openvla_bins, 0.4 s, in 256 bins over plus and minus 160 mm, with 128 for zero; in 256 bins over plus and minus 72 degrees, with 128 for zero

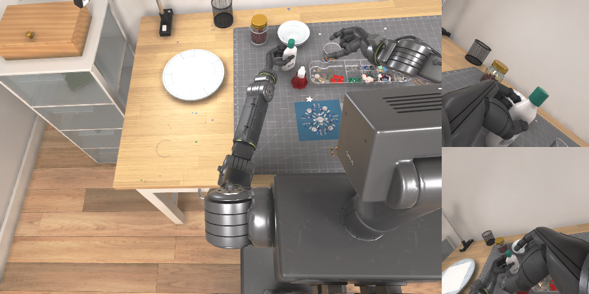R 299 -271 823, -74 8 67, 26 -88 39, 34, tips 13 7 104, 13 71 105, 5 36 62, -8 34 55, -18 33 50. L 235 -327 1070, 87 -39 29, 48 78 -41, 20, tips 14 -20 105, 23 -52 105, 3 -53 105, -10 -53 102, -23 -50 92. Camera 1706, -9 -42 -90

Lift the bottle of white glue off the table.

128 128 128 128 128 128 106 128 128 128 128 128 128 128 128 128 128 128 128 128 128 128 128 128 128 128 128 128 15 129 127 128 128 129 128 128 128 128 128 128 128 129 129 128
